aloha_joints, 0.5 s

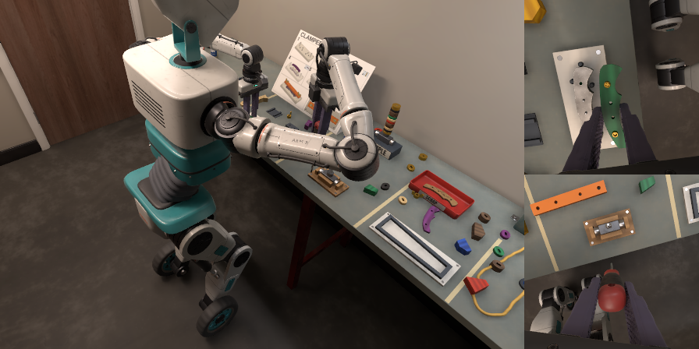R joints 116 72 -83 125 -64 110 -96, 314 -300 250, 0 0 -100, -42 -91 0, 33. L joints 82 31 -85 115 84 -94 -8, 377 88 67, 0 0 -100, -100 2 0, 25. Torso joints 321. Base. Camera -391 -809 889, 49 52 -70, 75 -65 5
[1.432, 0.540, -1.485, 2.006, 1.471, -1.634, -0.132, 0.19, 2.017, 1.249, -1.449, 2.190, -1.122, 1.920, -1.675, 0.26, 0.321, 0.000, 0.000, 0.000]

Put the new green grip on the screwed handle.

[1.428, 0.534, -1.486, 1.973, 1.465, -1.627, -0.160, 0.15, 2.018, 1.249, -1.449, 2.189, -1.122, 1.920, -1.675, 0.00, 0.321, 0.000, 0.000, 0.000]
